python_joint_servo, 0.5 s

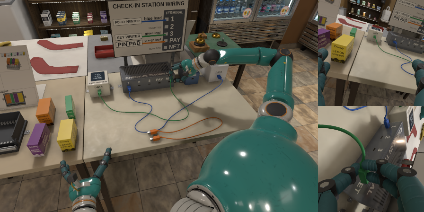R joints 111 97 -78 117 -97 37 -151, 604 -236 127, 67 40 -62, 57 26 78, 4, tips 0 -24 150, 12 -5 138, -12 -1 140. L joints -8 53 46 141 -90 32 -92, 433 330 139, 87 -48 -11, -45 -87 21, 126, tips 0 75 145, 12 -74 147, -12 -74 147. Torso joints 372. Base. Camera 7 422 721, 53 -52 -67, -68 -73 3
right.servo_j([1.937, 1.692, -1.353, 2.045, -1.686, 0.639, -2.632])
right.gripper.move(0.004)
right.move_thumb(0.000, -0.024, 0.150)
right.move_index(0.012, -0.005, 0.138)
right.move_middle(-0.012, -0.001, 0.140)
left.servo_j([-0.139, 0.925, 0.804, 2.454, -1.565, 0.558, -1.607])
left.gripper.move(0.126)
left.move_thumb(0.000, 0.075, 0.145)
left.move_index(0.012, -0.074, 0.147)
left.move_middle(-0.012, -0.074, 0.147)
torso.move(0.372)
base.move(0.000, 0.000, 0.000)

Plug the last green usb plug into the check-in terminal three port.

right.servo_j([1.594, 1.517, -1.219, 2.025, -2.490, 0.246, -2.184])
right.gripper.move(0.000)
right.move_thumb(0.000, -0.007, 0.145)
right.move_index(0.012, -0.017, 0.129)
right.move_middle(-0.012, -0.014, 0.132)
left.servo_j([-0.139, 0.924, 0.803, 2.454, -1.566, 0.557, -1.608])
